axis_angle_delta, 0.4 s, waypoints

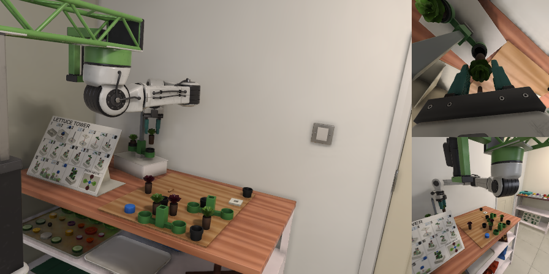R 866 185 228, 0 0 -100, 71 -71 0, 46. Base. Camera -458 -707 570, 89 40 -21, 43 -90 10

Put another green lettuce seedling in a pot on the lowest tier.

position: 0.3 0.6 -1.5; rotation: -0.25 0.11 0.96 0.8; gripper: 4.5
base: 0.0 0.0 0.0
